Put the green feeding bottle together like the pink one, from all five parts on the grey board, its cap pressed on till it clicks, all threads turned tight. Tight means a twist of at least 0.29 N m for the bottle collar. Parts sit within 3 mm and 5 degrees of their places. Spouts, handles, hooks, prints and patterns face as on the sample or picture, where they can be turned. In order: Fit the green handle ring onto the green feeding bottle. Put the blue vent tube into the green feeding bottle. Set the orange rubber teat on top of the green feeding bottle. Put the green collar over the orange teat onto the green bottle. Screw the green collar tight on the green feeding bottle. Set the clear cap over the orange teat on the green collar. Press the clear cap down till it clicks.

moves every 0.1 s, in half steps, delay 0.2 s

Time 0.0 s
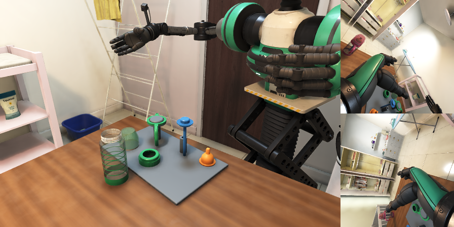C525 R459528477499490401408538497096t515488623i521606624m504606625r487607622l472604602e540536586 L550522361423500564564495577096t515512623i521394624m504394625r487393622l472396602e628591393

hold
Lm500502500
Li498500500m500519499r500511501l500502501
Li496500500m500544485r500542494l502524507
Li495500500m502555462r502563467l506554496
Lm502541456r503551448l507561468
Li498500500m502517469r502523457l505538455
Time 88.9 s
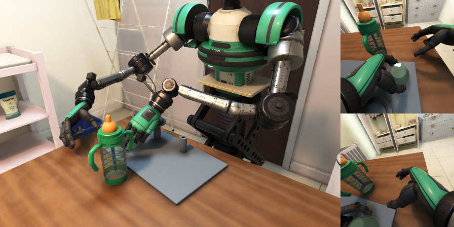C525 R429599421554562443428500431082t515498624i524595626m506596625r490540566l479539560e462569539 L463605426455587518539501592061t515491625i523415625m506415625r490460564l479461557e576576418

Lt500489499l501499498
Lr500500497l501499498
Lr500500497l500500498
hold
L501488498t501489500r500499497l500500498
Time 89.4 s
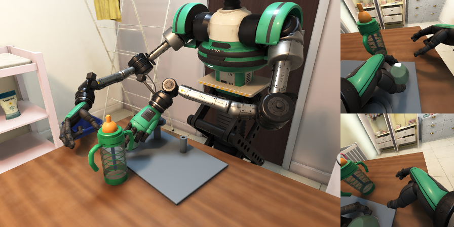C525 R429599421554562443428500431082t515498624i524595626m506596625r490540566l479539560e462569539 L463605426455587518539501592061t515491624i524415626m506415625r490460560l479460554e576576418

L501470496e497486488
L498442486
L498420470r499499499l500499499
L497402459500502500500
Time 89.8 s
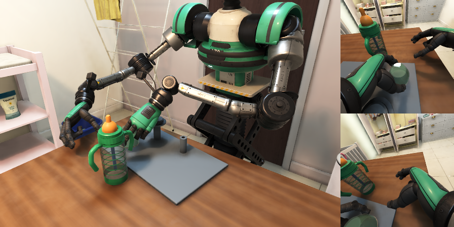C525 R429599421554562443428500431082t515498624i524595626m506596625r490540566l479539560e462569539 L463600425455587518538501592061t515491625i524416626m506415625r490459557l479460552e575573416

L497398452e486458469
L497398449r500498499l500499499e485454470
L496400446e483454474
L495400445e483454476
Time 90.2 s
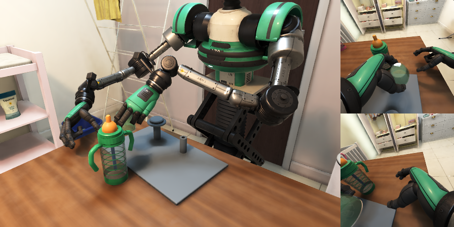C525 R429600421554562443428500431082t515498624i524595626m506596625r490540566l479539560e462569539 L462580416455587518539501592061t515491625i524416626m506415625r490458556l478459551e573566410

L497402442
L495402438
L495406435498500499500
L494418434
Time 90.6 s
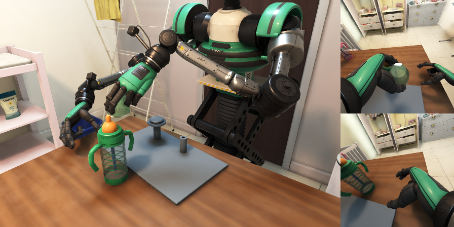C525 R429600421554562443428500431082t515498624i524595626m506596625r490540566l479539560e462569539 L461560405455587519539500592061t515491625i524416626m506415625r490457556l478458551e569557406

L495436432
L494466439499500502500
L496500451
L497540465
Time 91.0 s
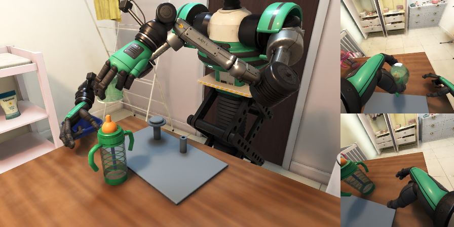C525 R429599421554562443428500431082t515498624i524595626m506596625r490540566l479539560e462569539 L460547392455587519539500592061t515491625i524416626m506415625r490457556l478458551e566549404

L499572476e524526501
L500582487
L501570496
L502546501
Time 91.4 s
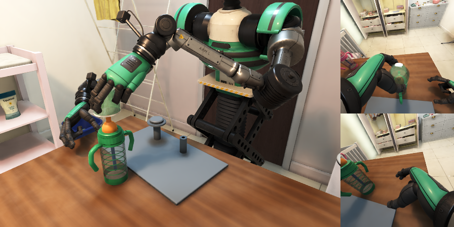C525 R429599421554562443428500431082t515498624i524595626m506596625r490540566l479539560e462569539 L460558386455587518539501592061t515491625i524416626m506415625r490457556l478458551e569553404

L502522501
hold
hold
hold
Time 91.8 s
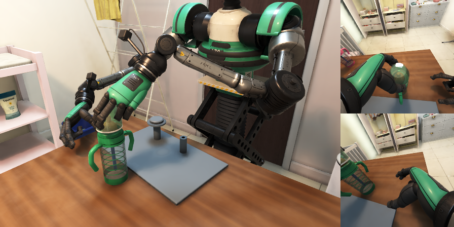C525 R429599421554562443428500431082t515498624i524595626m506596625r490540566l479539560e462569539 L460565386455587518539501592061t515491625i524416626m506415625r490457556l478458551e571556405

L500500500503500500500
L500504500504500501500
L500508500
L503510500
L503512500
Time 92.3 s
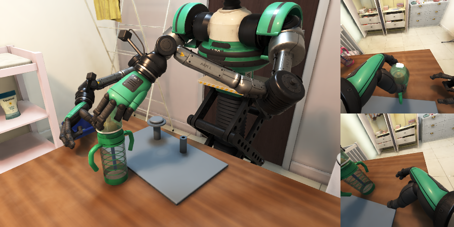C525 R429600421554562443428500431082t515498624i524595626m506596625r490540566l479539560e462569539 L460565386455587520539500592061t516491625i524416626m506415625r490457556l478458551e571556405

L502512501
L499510502
L500506500
hold
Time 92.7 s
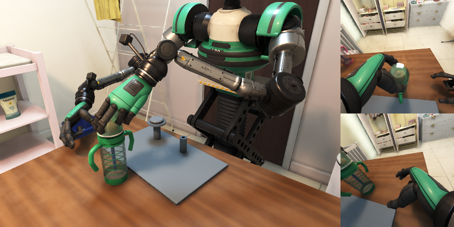C525 R429599421554562443428500431082t515498624i524595626m506596625r490540566l479539560e462569539 L460568386455587520539500592061t516491625i524416626m506415625r490457556l478458551e572557405

L500500500
hold
hold
Lt500494500i500502500m500503500
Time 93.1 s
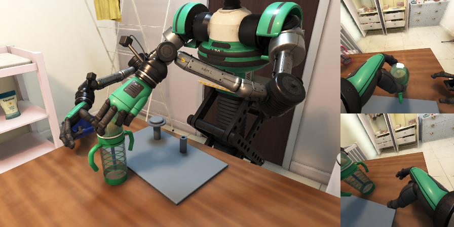C525 R429599421554562443428500431082t515498624i524595626m506596625r490540566l479539560e462569539 L460568386455587520539500592061t515491625i524416626m506415625r490457556l478458551e572557405

Lt501500500i500500501m500501500
Lt500501500i500499500m500499500
Lt500501500i500499500m500498500
Lt500502500i500498500m500498500
Lt500503500i500497500m500497500
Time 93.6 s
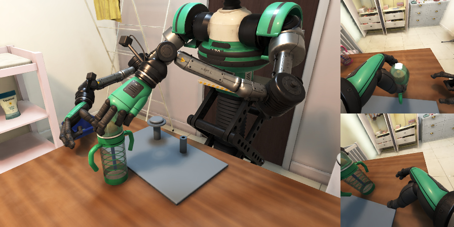C525 R429599421554562443428500431082t515498624i524595626m506596625r490540566l479539560e462569539 L460568386455587520539500592064t516493625i524414626m506414625r490457556l478458551e572557405

Lt500504500i500496500m500496500
Lr500501502l500501501
Lr500502506l501502505
Lr500502504l500502504
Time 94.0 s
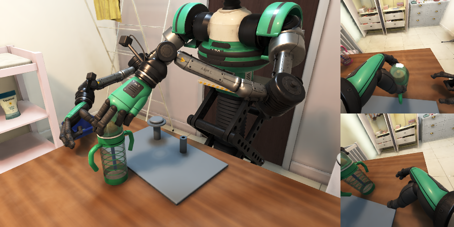C525 R429599421554562443428500431082t515498624i524595626m506596625r490540566l479539560e462569539 L460568386455587520539500592072t516497625i524410626m506410625r490457556l478458551e572557405

L500494500498502499500r500503504l501502506
L499484502495504493500t499500500r500502504
L499470502491508485500l501500504
L498458503487512477500l500500502
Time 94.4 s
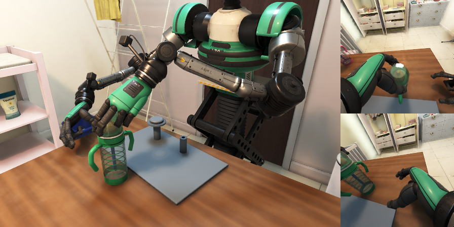C525 R429600421554562443428500431082t515498624i524595626m506596625r490540566l479539560e462569539 L460568386455587520540500592073t516498625i524410626m506409625r490460562l478461557e571556405

L499452504484514475500r500499502
L501450508484516475500
L506456515484516475500
L513462526483516474500
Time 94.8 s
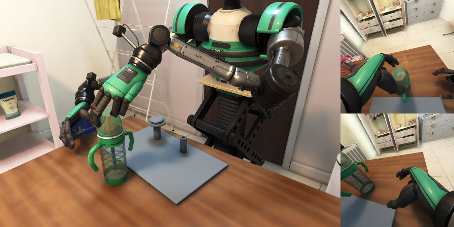C525 R429600421554562443428500431082t515498624i524595626m506596625r490540566l479539560e462569539 L460560386470594515547501588073t515498625i524410626m506409625r490460565l478461559e565548404

L520478533483514474500
L523496539483514474500
L520510533486514476500
L513518523489512481500
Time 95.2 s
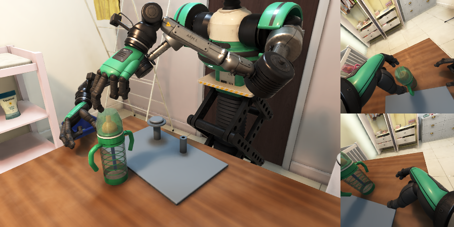C525 R429599421554562443428500431082t515498624i524595626m506596625r490540566l479539560e462569539 L464554391489599506556501583073t515498625i524410626m506409625r490460566l478461560e561542405

L506520512494508488500
L503518505e501498498
L502516501500500497500
L502520501
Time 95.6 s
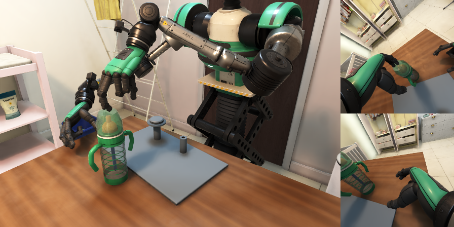C525 R429600421554562443428500431082t515498624i524595626m506596625r490540566l479539560e462569539 L466557395500600500562500578073t515498625i524410626m506409625r490460566l478461560e560542405

L500526500
L501530498
L500532497i499500499
L500532497
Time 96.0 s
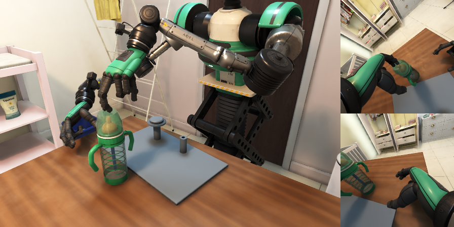C525 R430599421554562443428500431082t515498624i524595626m506596625r490540566l479539560e462569539 L466558395499600498562503578074t515498625i524409626m506408624r490460566l478461560e561542405

Lm500502502
hold
Li500501501m501502503
hold
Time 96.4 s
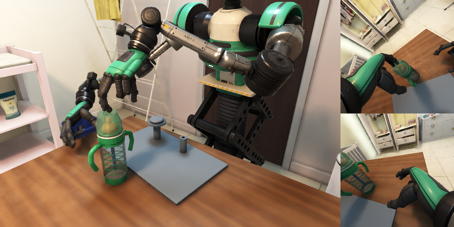C525 R430599421554562443428500431082t515498624i524595626m506596625r490540566l479539560e462569539 L466558395498600496562504578074t515498625i524409625m506408624r490460566l478461560e561542405

L501534498
L501538498m501502503
L501542498
L500544497
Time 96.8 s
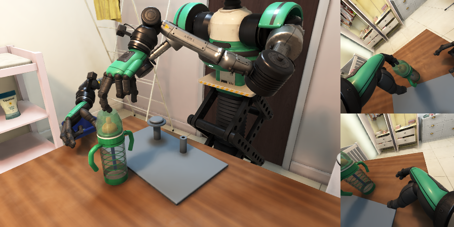C525 R430599421554562443428500431082t515498624i524595626m506596625r490540566l479539560e462569539 L466558395498600496562505578074t515498625i524409625m506409624r490460566l478461560e561543404

L500544497
hold
Li499500500m501502504
hold
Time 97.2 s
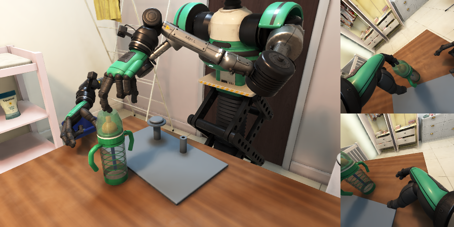C525 R430599421554562443428500431082t515498624i524595626m506596625r490540566l479539560e462569539 L466558395497600495562506578074t515498625i524409625m506409624r490460566l478461560e562543404

hold
L500534497
L500526497
L500516497
L500510497
L498502499i501500500
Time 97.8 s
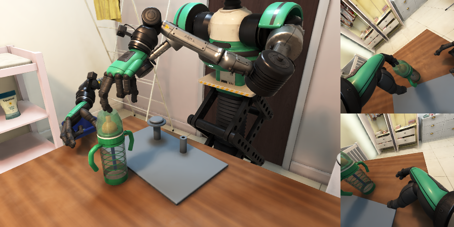C525 R430599421554562443428500431082t515498624i524595626m506596625r490540566l479539560e462569539 L466558395498600496562504579073t515498625i523409625m507409626r490460566l478461560e561542405

L500492500
L501472498507500498500
L501450498508500503500t500504500i500496500m500496500
L504434501510500510500t500506500i500494500m500493498
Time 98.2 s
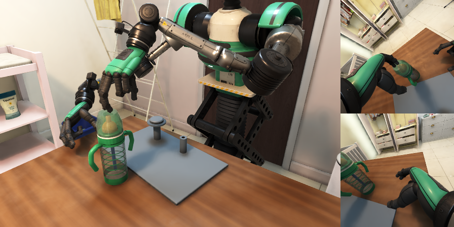C525 R429600420554562443428500431082t515498624i524595626m506596625r490540566l479539560e462569539 L466554395500600500562500579073t515498625i524409625m507410628r490460566l478461560e560541405

L511434506515500517500m499493497
L517444511520500523500e527500485
L520460513522500527500
L522476515520500526500
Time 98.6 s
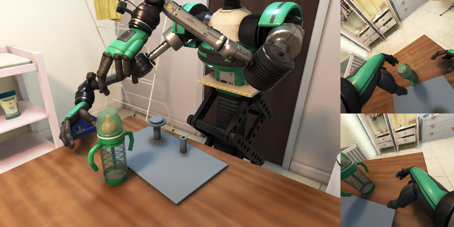C525 R429599421554562443428500431082t515498624i524595626m506596625r490540566l479539560e462569539 L468543397490599508562500578085t515504625i524403625m506403626r490460566l478461560e561538403

L520486513517500521500
L511494509
L503498505
hold
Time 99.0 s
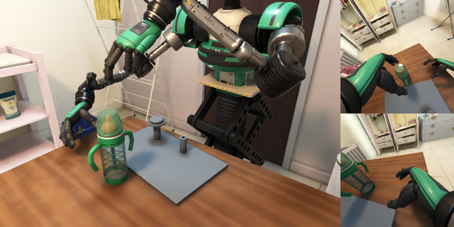C525 R429599421554562443428500431082t515498624i524595626m506596625r490540566l479539560e462569539 L471539400476595519562500578086t515504625i524403625m506403625r490460566l478461560e568543401

hold
hold
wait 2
L500502500
hold
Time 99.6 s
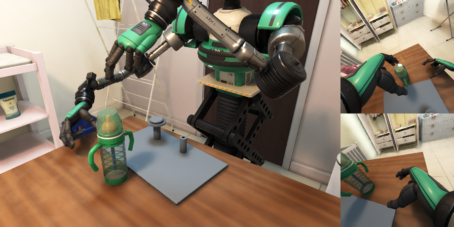C525 R429599421554562443428500431082t515498624i524595626m506596625r490540566l479539560e462569539 L471539400476595519562500578086t515504625i524403625m506403625r490460566l478461560e567542401

hold
hold
hold
hold
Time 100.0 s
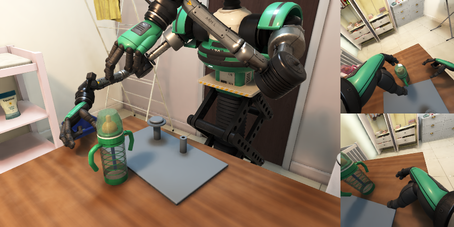C525 R429599421554562443428500431082t515498624i524595626m506596625r490540566l479539560e462569539 L471539400476595519562500578086t515504625i524403625m506403625r490460566l478461560e567543401

hold
hold
hold
hold
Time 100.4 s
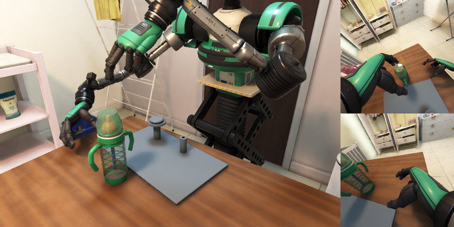C525 R429599421554562443428500431082t515498624i524595626m506596625r490540566l479539560e462569539 L471539400476595519562500578086t515504625i524403625m506403625r490460566l478461560e567543401

hold
hold
hold
hold
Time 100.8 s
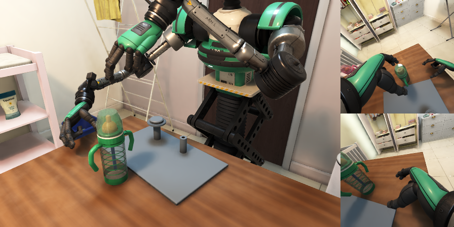C525 R429599421554562443428500431082t515498624i524595626m506596625r490540566l479539560e462569539 L471539400476595519562500578086t515504625i524403625m506403625r490460566l478461560e567543401

done
